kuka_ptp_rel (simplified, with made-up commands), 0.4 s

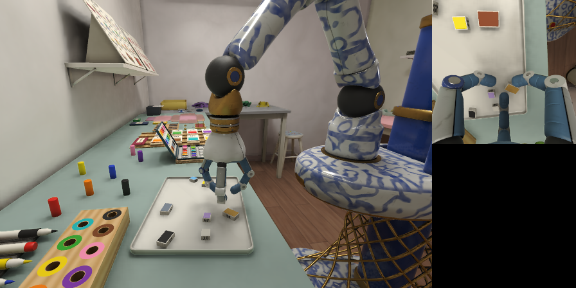R joints -24 31 1 107 -1 43 -113, 468 185 36, 0 0 -100, -74 67 0, 30, tips 0 -23 133, 20 11 133, -20 12 133. Torso joints 449. Base. Camera 503 592 277, -4 -96 -29, -100 4 0

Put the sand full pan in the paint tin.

PTP_REL {A1 -1.90, A2 1.57, A3 0.86, A4 -0.83, A5 -0.59, A6 -0.79, A7 1.42}
GRIP(30.0)
